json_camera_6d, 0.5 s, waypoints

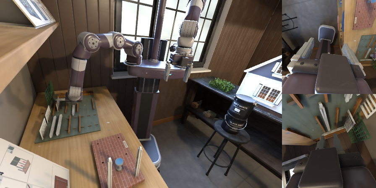R -472 50 881, -48 30 82, -87 -8 -48, 28. L 176 -77 636, -11 88 46, -98 -3 -17, 94. Base. Camera 1448, 11 -88 -46
{"right": {"position": [-0.472, 0.050, 0.881], "rotation": [0.075, 0.951, -0.299, -0.873, -0.082, -0.481], "gripper": 0.028}, "left": {"position": [0.176, -0.077, 0.636], "rotation": [0.138, 0.472, -0.870, -0.984, -0.032, -0.174], "gripper": 0.094}, "base": [0.000, 0.000, 0.000]}

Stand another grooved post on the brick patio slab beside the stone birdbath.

{"right": {"position": [-0.476, 0.056, 0.885], "rotation": [0.076, 0.951, -0.299, -0.872, -0.082, -0.482], "gripper": 0.028}, "left": {"position": [0.176, -0.077, 0.636], "rotation": [0.139, 0.472, -0.870, -0.984, -0.031, -0.173], "gripper": 0.094}, "base": [0.000, 0.000, 0.000]}
